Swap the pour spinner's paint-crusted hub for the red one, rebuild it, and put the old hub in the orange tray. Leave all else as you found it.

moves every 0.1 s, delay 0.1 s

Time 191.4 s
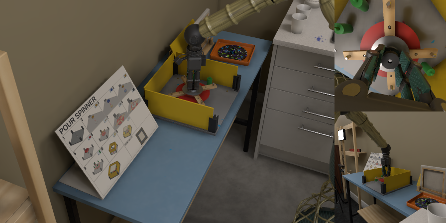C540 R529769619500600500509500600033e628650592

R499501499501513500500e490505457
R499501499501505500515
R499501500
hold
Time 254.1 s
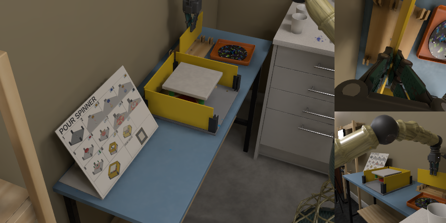C540 R532756720499600500590501457004e643690674

R504456486e507483493
R508460473
R512469459
R515480448
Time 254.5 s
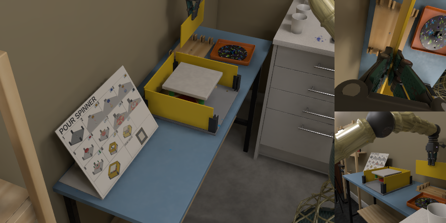C540 R534738714499600500591501458004e646682671

R516491444
R516497445
R516500444e523481496
R517500443e521483496
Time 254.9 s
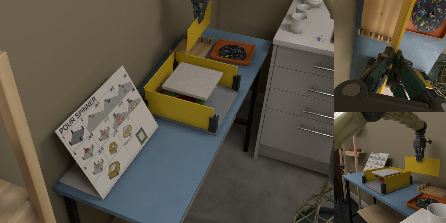C540 R540733692499600501591501458004e658669668

R516500443e518482493
R516500443e515482490
R516500443e512483489
R516500444e511484488
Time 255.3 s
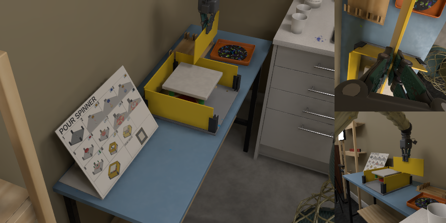C540 R547733667499600501591501458004e667661665

R516500444e509484487
R515500443e507485486
R515500442e505485484
R515500443e504485483
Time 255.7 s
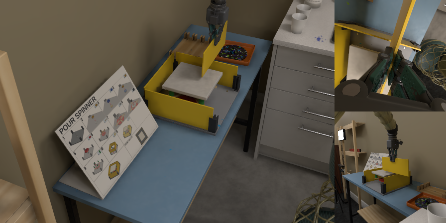C540 R554733643499600501591501458004e671653659

R516500444e503485482
R516500444e502486481
R515500446e500487481
R513500450e499488481
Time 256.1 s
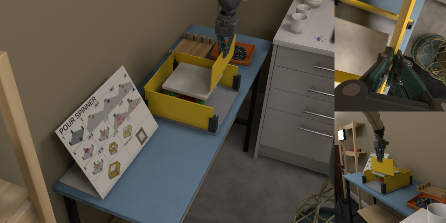C540 R561733619499600501591501458004e673646650

R509501463e498492486
R506505478
R502513491
R500520498
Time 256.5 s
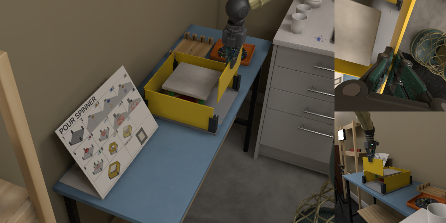C540 R565734603499600500591501458004e673642644

R499520500
R499516500
R500509500
hold
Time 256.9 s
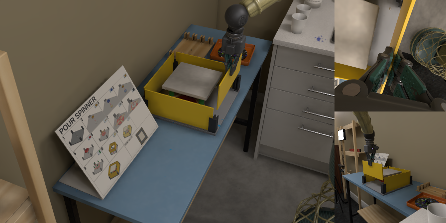C540 R565742602499600500591501458004e670644644

hold
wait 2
R501500500
hold
R500500500
